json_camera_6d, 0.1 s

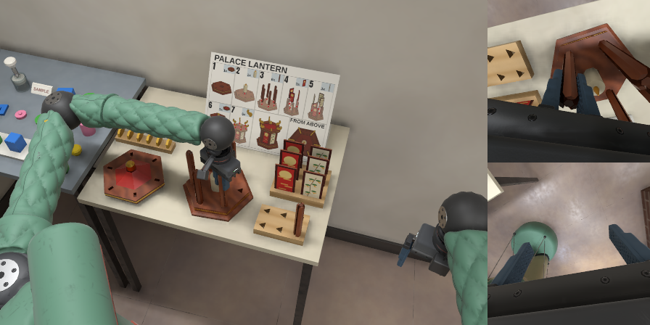R 379 224 964, 2 63 77, 87 38 -33, 110. L -61 59 1359, 2 64 77, -74 -51 44, 20. Base. Camera 1236, -2 -63 -78
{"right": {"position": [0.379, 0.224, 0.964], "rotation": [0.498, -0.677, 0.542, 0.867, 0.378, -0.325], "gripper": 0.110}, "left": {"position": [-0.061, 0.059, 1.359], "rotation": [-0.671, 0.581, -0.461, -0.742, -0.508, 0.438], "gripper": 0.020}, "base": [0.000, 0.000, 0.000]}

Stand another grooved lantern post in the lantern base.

{"right": {"position": [0.379, 0.224, 0.964], "rotation": [0.499, -0.677, 0.542, 0.867, 0.378, -0.325], "gripper": 0.110}, "left": {"position": [-0.062, 0.062, 1.363], "rotation": [-0.671, 0.580, -0.462, -0.742, -0.509, 0.437], "gripper": 0.000}, "base": [0.000, 0.000, 0.000]}
